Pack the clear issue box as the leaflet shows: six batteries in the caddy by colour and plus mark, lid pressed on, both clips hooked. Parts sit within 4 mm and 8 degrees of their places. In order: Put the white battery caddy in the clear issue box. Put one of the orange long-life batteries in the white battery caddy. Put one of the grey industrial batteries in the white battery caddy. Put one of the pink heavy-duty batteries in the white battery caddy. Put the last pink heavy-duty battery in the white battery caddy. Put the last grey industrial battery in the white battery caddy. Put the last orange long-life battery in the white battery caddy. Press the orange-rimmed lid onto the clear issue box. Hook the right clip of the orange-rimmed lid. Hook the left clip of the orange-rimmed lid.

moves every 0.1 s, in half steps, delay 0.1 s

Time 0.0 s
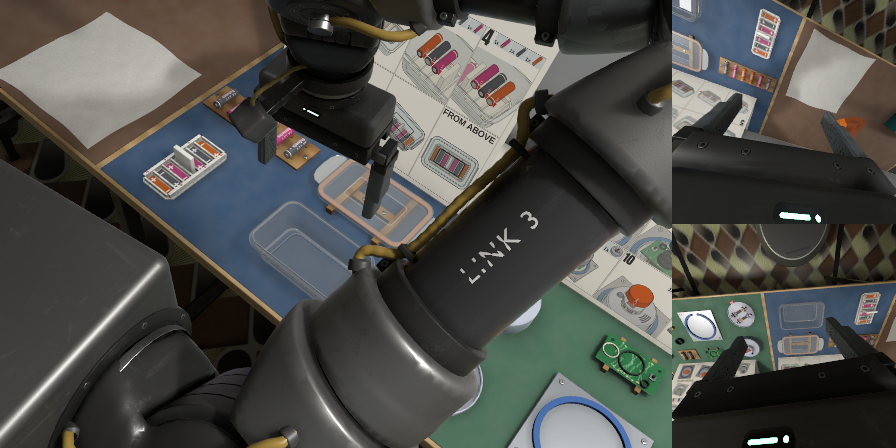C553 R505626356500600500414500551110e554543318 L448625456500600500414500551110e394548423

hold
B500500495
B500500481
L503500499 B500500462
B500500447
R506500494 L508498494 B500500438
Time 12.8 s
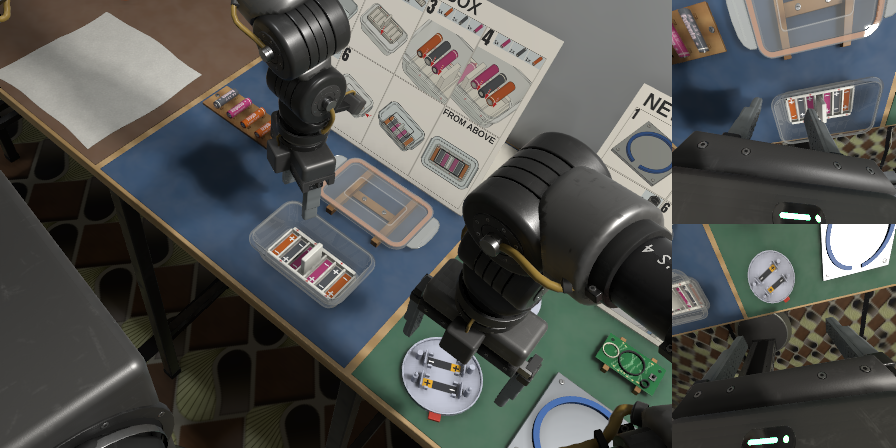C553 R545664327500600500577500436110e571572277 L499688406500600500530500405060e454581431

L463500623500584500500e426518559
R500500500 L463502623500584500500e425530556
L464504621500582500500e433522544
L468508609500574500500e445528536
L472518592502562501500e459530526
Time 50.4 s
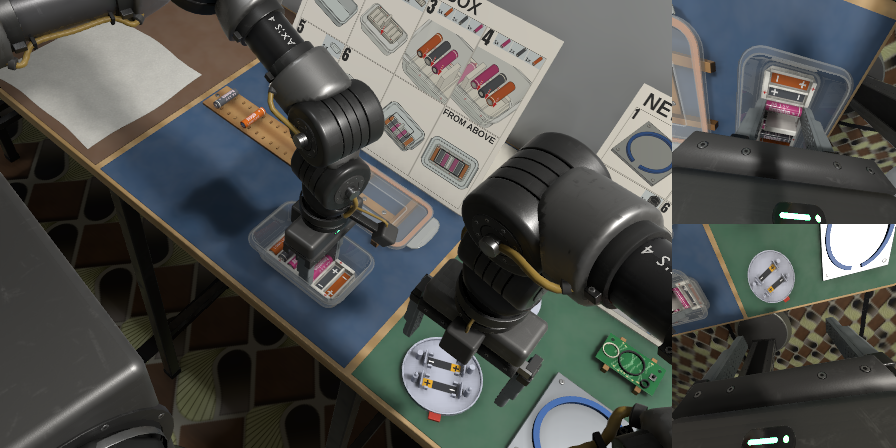C553 R545664327500600500577500436110e571572277 L510702380500600500438500422049e471604417

L500498500500500500510
L500498500500500500503
L500492500
L498482499
L498462499
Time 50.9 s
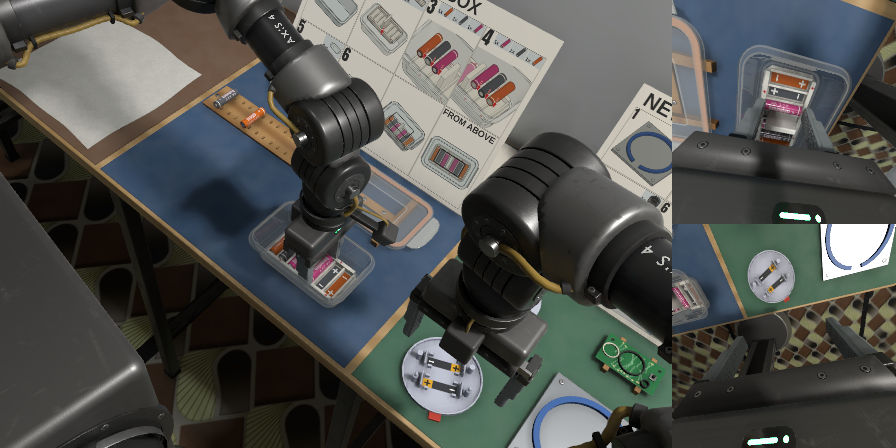C553 R545664327500600500577500436110e571572277 L510701380500600500438500422052e471603418

L499438502e496448501
L495432513
L486444529
L472470556
L459488585
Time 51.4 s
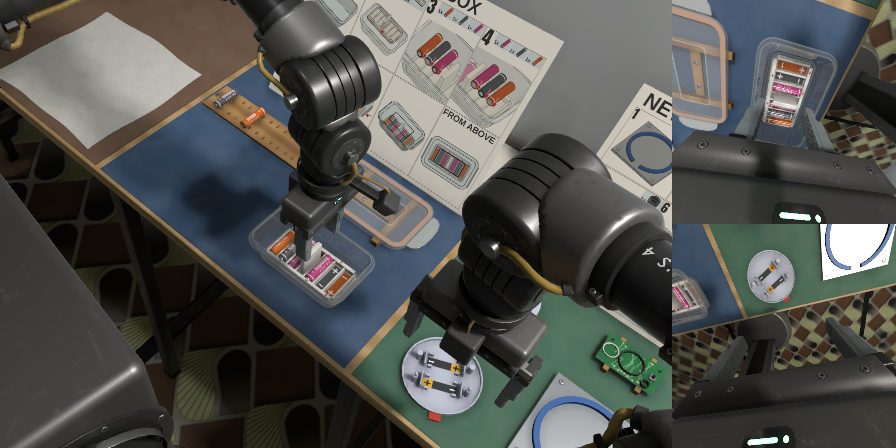C553 R546664327500600500577500436110e571572277 L507688385500600500438500422052e466592422

L450498605
L445500612
L445500614
L445498614
L445498612
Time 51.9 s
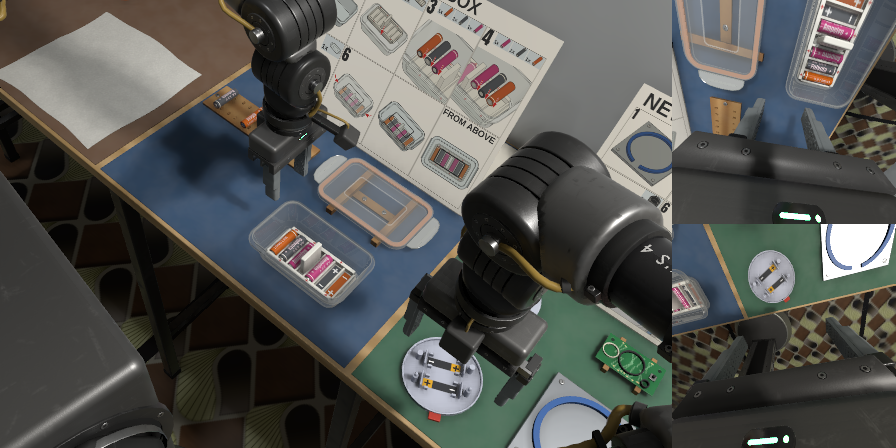C553 R545664327500600500577500436110e571572277 L494688412500600500438500422052e446591439

L445500614e419490543
L445502614
L445500612500502500500
L445498612
L445498612
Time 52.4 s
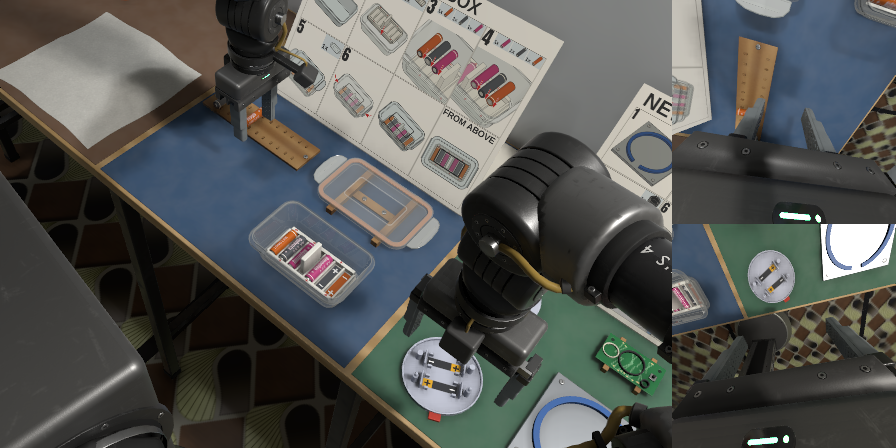C553 R545664327500600500577500436110e571572277 L480687440500600500437500422052e426590448

L446504610
L450514605
L459526585
L473536558
L484536533
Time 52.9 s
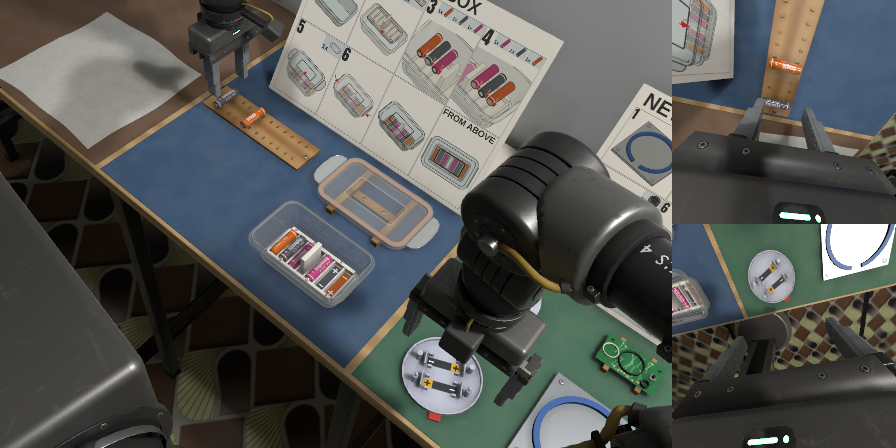C553 R545664327500600500577500436110e571572277 L468692463500600499437500422052e415593452

L492526516
L496516505
hold
L500502500
hold
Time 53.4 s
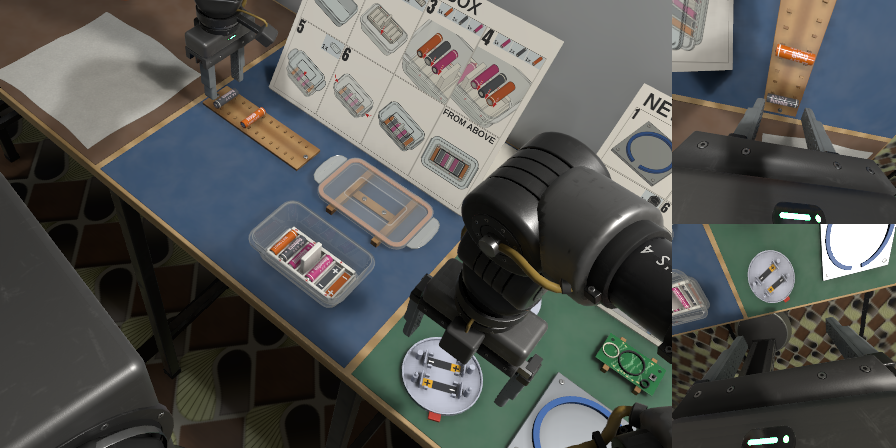C553 R545664327500600500577500436110e571572277 L467696465500600500437500422052e415596452

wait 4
L500506500500500500508
L502514501500502500500
L502524501
L502528501500502500500
L500524500
